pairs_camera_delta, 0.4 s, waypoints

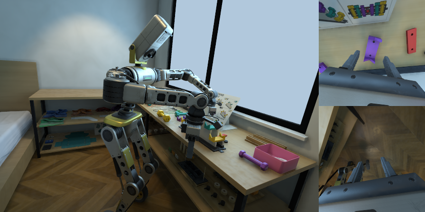R 123 179 630, -8 96 26, -28 23 -93, 52. L 384 114 1243, -7 97 25, 10 26 -96, 69. Base. Camera 471, 8 -96 -25

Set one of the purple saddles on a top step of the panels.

R: position x=+0 y=+0 z=+0 | L: position x=-2 y=+58 z=+15 rotation rx=+0.3 ry=+0.0 rz=+0.5 | base forward=+0 left=+0 turn_left=+0.0
